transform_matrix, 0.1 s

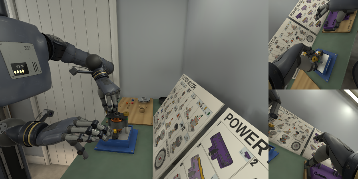R 414 -124 126, 76 11 -64, 65 -3 76, 96, tips 15 -12 123, 21 106 124, 4 106 125, -13 107 122, -28 104 102. L 386 80 133, 3 0 -100, -78 63 -2, 17, tips 15 -32 124, 24 -64 125, 7 -64 125, -10 -43 56, -22 -42 51. Base. Camera 561 -421 372, -12 95 -28, 99 12 -1
right matrix: -0.064 0.648 0.759 0.414 0.993 -0.031 0.110 -0.124 0.095 0.761 -0.642 0.126; gripper: 0.096; thumb: 0.015 -0.012 0.123; index: 0.021 0.106 0.124; middle: 0.004 0.106 0.125; ring: -0.013 0.107 0.122; little: -0.028 0.104 0.102
left matrix: -0.628 -0.778 0.031 0.386 -0.778 0.628 -0.001 0.080 -0.019 -0.025 -1.000 0.133; gripper: 0.017; thumb: 0.015 -0.032 0.124; index: 0.024 -0.064 0.125; middle: 0.007 -0.064 0.125; ring: -0.010 -0.043 0.056; little: -0.022 -0.042 0.051
base: 0.000 0.000 0.000

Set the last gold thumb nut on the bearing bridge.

left matrix: -0.648 -0.761 0.031 0.386 -0.761 0.649 -0.002 0.080 -0.019 -0.025 -1.000 0.132; gripper: 0.002; thumb: 0.017 -0.046 0.119; index: 0.023 -0.057 0.123; middle: 0.006 -0.058 0.122; ring: -0.011 -0.043 0.056; little: -0.021 -0.041 0.052
